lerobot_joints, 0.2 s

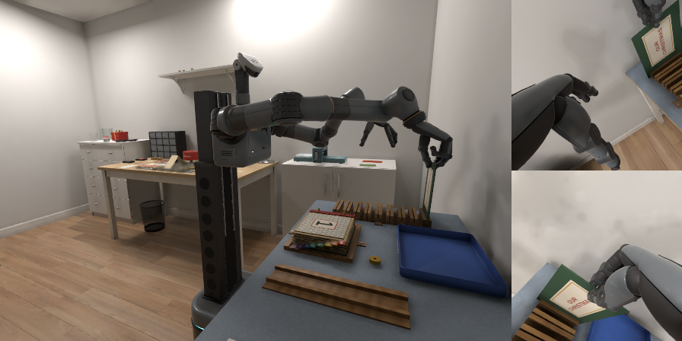R joints 92 39 -82 67 72 -62 53, 770 -79 196, 0 0 -100, 100 2 0, 0, tips 17 38 123, 24 53 125, 6 53 124, -13 40 66. L joints 52 50 -30 117 47 -99 54, 598 154 233, 0 0 -100, -100 0 0, 96, tips 17 13 122, 29 -106 123, 6 -107 125, -18 -107 121. Torso joints 577. Base. Camera 655 -1051 348, -46 87 -19, 89 46 -3
{"right_j1.pos": 92.1, "right_j2.pos": 38.6, "right_j3.pos": -82.0, "right_j4.pos": 67.1, "right_j5.pos": 71.5, "right_j6.pos": -62.1, "right_j7.pos": 53.5, "right_grip.pos": 0, "right_thumb_x.pos": 16.8, "right_thumb_y.pos": 37.9, "right_thumb_z.pos": 123.5, "right_index_x.pos": 24.0, "right_index_y.pos": 52.8, "right_index_z.pos": 124.9, "right_middle_x.pos": 5.6, "right_middle_y.pos": 53.2, "right_middle_z.pos": 124.3, "right_ring_x.pos": -13.1, "right_ring_y.pos": 40.3, "right_ring_z.pos": 66.4, "left_j1.pos": 51.8, "left_j2.pos": 49.5, "left_j3.pos": -30.5, "left_j4.pos": 116.6, "left_j5.pos": 47.1, "left_j6.pos": -99.1, "left_j7.pos": 54.0, "left_grip.pos": 100, "left_thumb_x.pos": 16.9, "left_thumb_y.pos": 12.6, "left_thumb_z.pos": 122.0, "left_index_x.pos": 29.1, "left_index_y.pos": -106.0, "left_index_z.pos": 123.5, "left_middle_x.pos": 5.6, "left_middle_y.pos": -106.9, "left_middle_z.pos": 124.6, "left_ring_x.pos": -18.0, "left_ring_y.pos": -107.0, "left_ring_z.pos": 121.0, "t1.pos": 576.6, "forward.pos": 0.0, "left.pos": 0.0, "turn_left.pos": 0.0}

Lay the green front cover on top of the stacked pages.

{"right_j1.pos": 93.1, "right_j2.pos": 39.4, "right_j3.pos": -80.9, "right_j4.pos": 66.7, "right_j5.pos": 72.7, "right_j6.pos": -63.4, "right_j7.pos": 51.7, "right_grip.pos": 0, "right_thumb_x.pos": 20.8, "right_thumb_y.pos": 68.9, "right_thumb_z.pos": 107.5, "right_index_x.pos": 23.0, "right_index_y.pos": 36.8, "right_index_z.pos": 116.9, "right_middle_x.pos": 5.6, "right_middle_y.pos": 39.2, "right_middle_z.pos": 115.3, "right_ring_x.pos": -13.1, "right_ring_y.pos": 40.2, "right_ring_z.pos": 63.7, "left_j1.pos": 51.8, "left_j2.pos": 49.6, "left_j3.pos": -30.4, "left_j4.pos": 116.8, "left_j5.pos": 47.1, "left_j6.pos": -99.2, "left_j7.pos": 54.0, "left_grip.pos": 100, "left_thumb_x.pos": 16.9, "left_thumb_y.pos": 12.6, "left_thumb_z.pos": 122.0, "left_index_x.pos": 29.1, "left_index_y.pos": -106.0, "left_index_z.pos": 123.5, "left_middle_x.pos": 5.6, "left_middle_y.pos": -106.9, "left_middle_z.pos": 124.6, "left_ring_x.pos": -18.0, "left_ring_y.pos": -107.0, "left_ring_z.pos": 121.0, "t1.pos": 576.6, "forward.pos": 0.0, "left.pos": 0.0, "turn_left.pos": 0.0}
